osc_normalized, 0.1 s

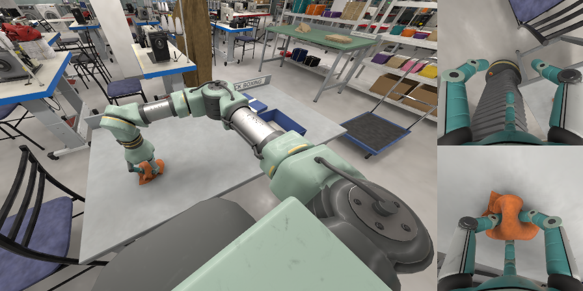R 509 8 21, 0 0 -100, -3 -100 0, 27, tips 0 -20 144, 22 12 145, -17 9 144. L 402 477 208, 0 0 -100, 100 -2 0, 82, tips 0 49 146, 42 -25 146, -43 -25 146. Base. Head -33 47. Camera 92 -41 507, 57 -37 -73, -54 -84 0

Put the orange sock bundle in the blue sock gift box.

[-0.004, -0.019, 0.081, 0.000, 0.000, 0.000, 0.86, 0.000, 0.000, 0.000, 0.000, 0.000, 0.000, 0.000, 0.000, 0.000, 0.000, 0.000, 0.000, 0.000, 0.000, 0.000, -0.17, 0.000, 0.000, 0.000, 0.000, 0.000, 0.000, 0.000, 0.000, 0.000, 0.000, 0.000, 0.000, 0.000, 0.000]
